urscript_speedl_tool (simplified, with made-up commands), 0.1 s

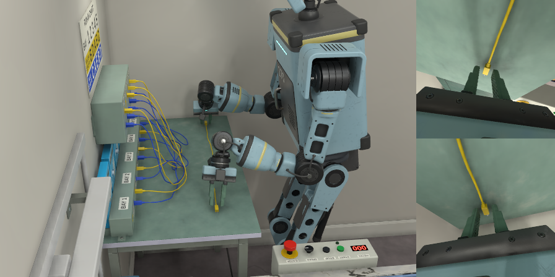R -28 960 2056, -2 89 46, -100 0 -4, 26. L 12 956 1393, -10 88 -46, 99 14 5, 26. Base. Camera 982, -1 46 89, 100 2 0

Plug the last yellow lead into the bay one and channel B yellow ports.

right: speedl(in_tool([0.008, -0.005, 0.026, 0.00, 0.00, 0.00]), a=5)
right: rq_move(195)
left: speedl(in_tool([0.014, 0.006, 0.030, 0.00, 0.00, 0.00]), a=5)
left: rq_move(195)
set_base([0.000, 0.000, 0.00])
